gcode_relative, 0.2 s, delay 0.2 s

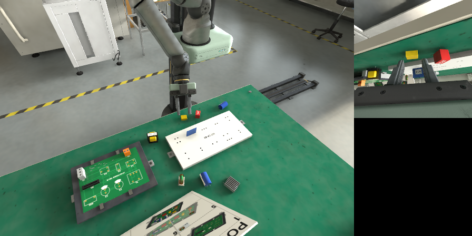R 398 -261 29, 67 -24 -70, 34 94 0, 37. Camera 825 -525 578, -57 31 -76, 46 89 2

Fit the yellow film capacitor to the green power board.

G91 G1 X-0.6 Y0.0 Z-3.1 A0.0 B0.0 C-0.4 S36.7
